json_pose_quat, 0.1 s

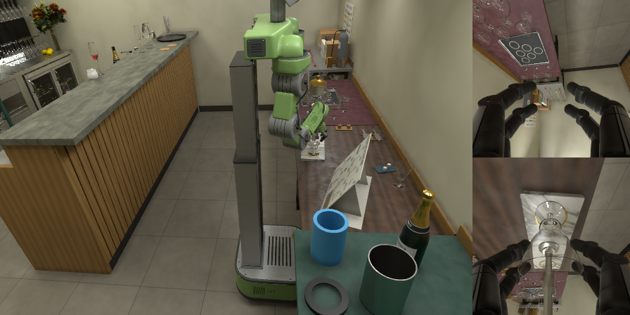R 238 275 147, 0 49 -87, -100 0 0, 55, tips 19 -36 146, 18 34 146, -18 39 146, -18 -40 146. L 58 820 527, 16 69 -71, -97 23 0, 42, tips 18 29 147, 18 -29 147, -18 -28 146, -18 28 146. Base. Camera 53 -1322 1022, -15 83 -53, 99 13 -7
{"right": {"position": [0.238, 0.275, 0.147], "rotation": [0.179, -0.686, 0.683, 0.176], "gripper": 0.055, "thumb": [0.019, -0.036, 0.146], "index": [0.018, 0.034, 0.146], "middle": [-0.018, 0.039, 0.146], "ring": [-0.018, -0.040, 0.146]}, "left": {"position": [0.058, 0.820, 0.527], "rotation": [0.299, -0.575, 0.724, 0.236], "gripper": 0.042, "thumb": [0.018, 0.029, 0.147], "index": [0.018, -0.029, 0.147], "middle": [-0.018, -0.028, 0.146], "ring": [-0.018, 0.028, 0.146]}, "base": [0.000, 0.000, 0.000]}

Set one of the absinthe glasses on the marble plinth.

{"right": {"position": [0.237, 0.277, 0.147], "gripper": 0.040, "thumb": [0.019, -0.026, 0.144], "index": [0.019, 0.016, 0.142], "middle": [-0.017, 0.024, 0.144], "ring": [-0.017, -0.023, 0.144]}, "left": {"index": [0.018, -0.030, 0.147]}}
